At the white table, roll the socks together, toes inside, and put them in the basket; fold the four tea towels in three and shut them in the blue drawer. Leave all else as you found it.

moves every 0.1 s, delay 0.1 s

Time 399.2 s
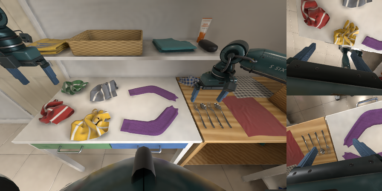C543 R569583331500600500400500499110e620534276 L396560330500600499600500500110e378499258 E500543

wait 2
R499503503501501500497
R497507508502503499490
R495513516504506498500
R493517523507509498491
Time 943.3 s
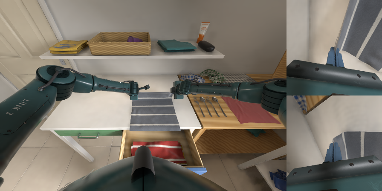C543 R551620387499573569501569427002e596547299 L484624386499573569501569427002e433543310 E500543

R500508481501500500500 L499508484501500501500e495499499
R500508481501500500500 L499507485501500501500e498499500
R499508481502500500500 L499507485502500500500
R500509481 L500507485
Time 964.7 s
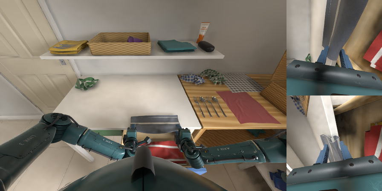C543 R550644329499550587500587450031e611572275 L484644329500550587500587450031e419580294 E500543

R500497496e500498502 L500498496500500500490
R500499497500500500490 L500499497500500500490
R499501497500500500493 L500501497500500500491
R500503497 L500502497500500500495
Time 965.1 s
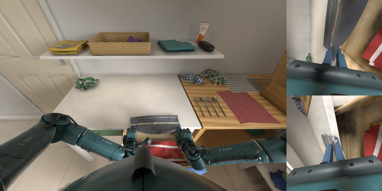C543 R550642328499550587500587450008e612571275 L484643327500550587500587450011e419580294 E500543

R500503497500500500495
R500501499 L500502499
hold
hold
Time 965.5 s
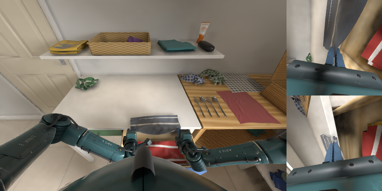C543 R550643327499550587500587450002e611572275 L484643326500550587500587450005e419580294 E500543

L500501500500500500490
hold
hold
R500500501500500500510
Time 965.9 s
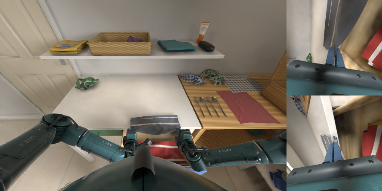C543 R550643327499550587500587450002e611572275 L484643327500549587500587451005e419581294 E500543

R500500500500500500504
R500499500500500500507
R500499499
R500498500500500500511
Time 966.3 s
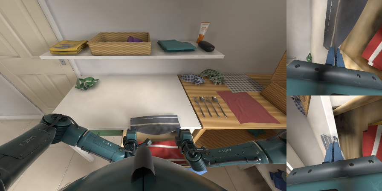C543 R550643327499550587500587450005e611572275 L484643327500549587500587451005e419581294 E500543

hold
R500499500
hold
hold
hold
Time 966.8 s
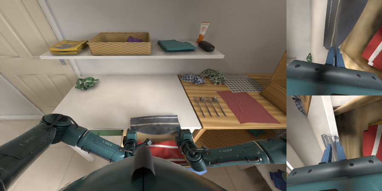C543 R550642327499550587500587450016e612571274 L484643327500549587500587451005e419581294 E500543

R500498497
R499496494498500500500
R499492490496500499500
R498489488495500499500
R494490491494499500500
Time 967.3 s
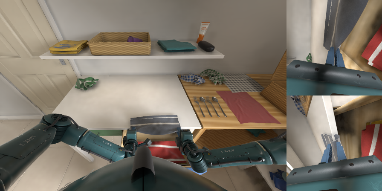C543 R549640324499552585501585448016e613570274 L484643327500549587500587451005e419581294 E500543

R490491497492500501497
R486492504490500501500
R483494508489500501500
R481494511489499501500e489491519
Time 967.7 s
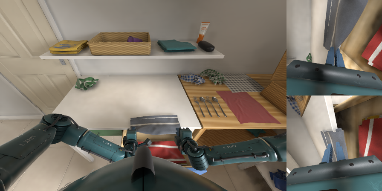C543 R546636322499561579501579439013e613568275 L484643327500549587500587451005e419581294 E500543

R481494511490499501497
R481494511489500500500
R482495510489500501500
R482495510489500501500
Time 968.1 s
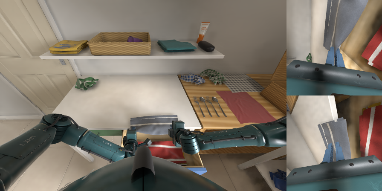C543 R538634327498573568500568427010e608564283 L484643327500549587500587451005e419581294 E500543

R483497510490500501500
R482500512490499500500
R483505512490499500497
R483506513490500500500
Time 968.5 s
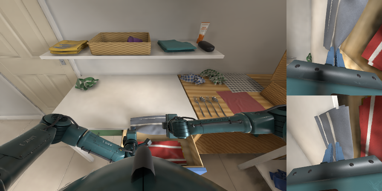C543 R530633331497582556500557418010e602562290 L484643327500549587500587451005e419581294 E500543

R484507512491500500494
R483506513491500500500e480496515
R484507512491500500500 Le502498502
R488510510493500500500
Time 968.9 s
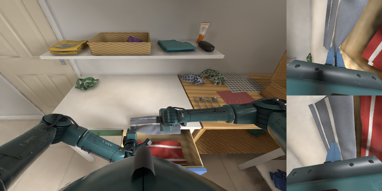C543 R523636336497590544501545410000e594561296 L484643327500549587500587451005e419581294 E500543

R492512506495500500500
R496512503
R499508501
R500505500
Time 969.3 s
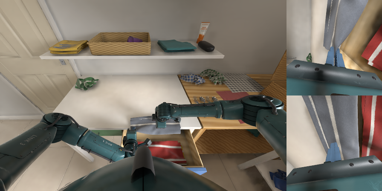C543 R519640339497593537501537407000e589562299 L484643327500549587500587451005e420580295 E500543

hold
hold
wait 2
R501501500
R501503500500500501500
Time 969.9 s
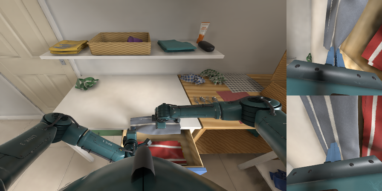C543 R519641339497593537501538407000e588563299 L484643327500549587500587451005e420580295 E500543

R501504500
R500503501
R500502501
hold
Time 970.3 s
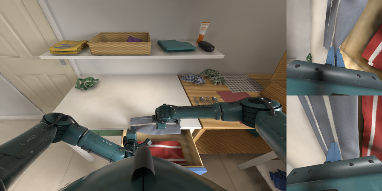C543 R519642339496593537500538407000e589564298 L484643327500549587500587451005e420580295 E500543

hold
hold
L500500500500500500500
hold
hold
hold
L500500500500500500500
hold
hold
hold
L500500500
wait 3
L500502500499500500509
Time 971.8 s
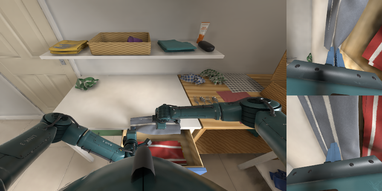C543 R519643339496593537500538407000e589564298 L484643327500548588500588452005e420580295 E500543

R500501500 L500503499498500500510
L499501498498499500500
R500502500 L499499499499499500504
L500499500
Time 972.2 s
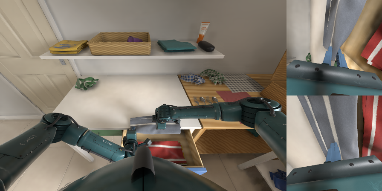C543 R519643339496593537500538407000e589564298 L484643326499550586501586450018e419580294 E500543

R500502501 L500499500
hold
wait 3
L500500499
L500499496
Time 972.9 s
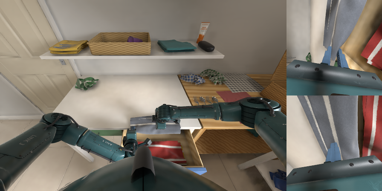C543 R519643340496593537500538407000e588564298 L484643326499550586501586450018e419580295 E500543

L500497492
L501495489499500500503
L501494486
L501494485500500500500
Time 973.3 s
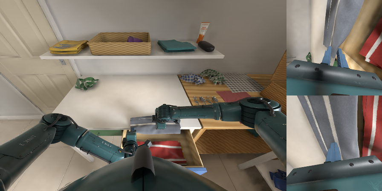C543 R519643340496593537500538407000e589564298 L484642323499551586501586449021e419580294 E500543

L500494485
L500494486501501500514
L500498488
L500503491500500500516e504502500
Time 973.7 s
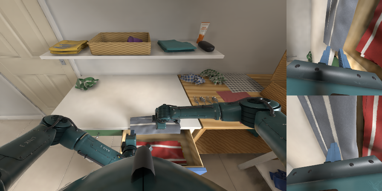C543 R519643340496593537500538407000e588564298 L484639317499550586500586450030e419582293 E500543

L501505493e505503500
L500504494500500500506
L500503495
L500502497
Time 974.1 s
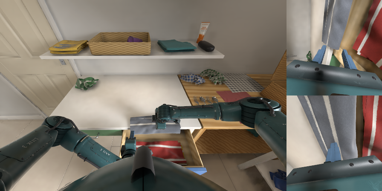C543 R519643340496593538500538407000e588564298 L484640313500550586500586450050e420583293 E500543

hold
hold
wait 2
R500502501500501500500
R500502502
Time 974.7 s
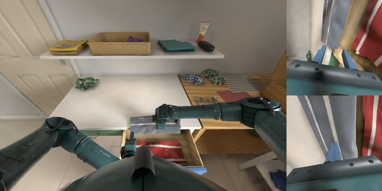C543 R519643340496593538500538407000e589564298 L484641312500550586500586450050e420583292 E500543

R500502504
R501502506500501500500
R501503507
R500503507500501500500
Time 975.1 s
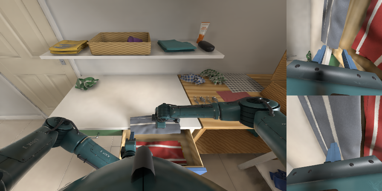C543 R519643341497593538499538407000e588564299 L484641312500550586500586450050e420583292 E500543

R500503507499501501500
R501503507
R501503506500501500500
hold
